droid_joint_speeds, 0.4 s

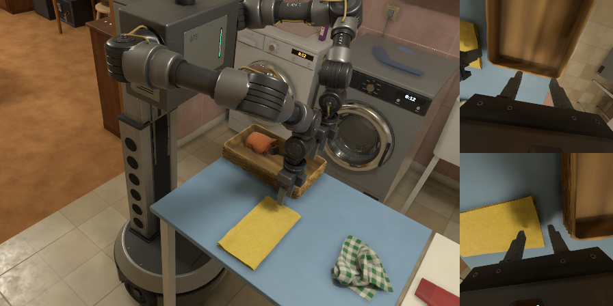R joints 94 -4 -127 85 -57 8 3, 502 -39 51, -1 -7 -100, 6 100 -7, 46. L joints 105 14 -126 101 -56 9 -10, 516 147 133, 0 0 -100, 7 100 0, 56. Torso joints 776. Base. Camera 769 -894 903, -39 68 -62, 83 55 9

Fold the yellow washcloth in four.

[0.00, -0.02, 0.00, -0.02, -0.01, 0.01, 0.01, 0.58, 0.00, 0.02, 0.00, 0.01, 0.01, -0.01, -0.01, 0.49, 0.000, 0.000, 0.000, 0.000]
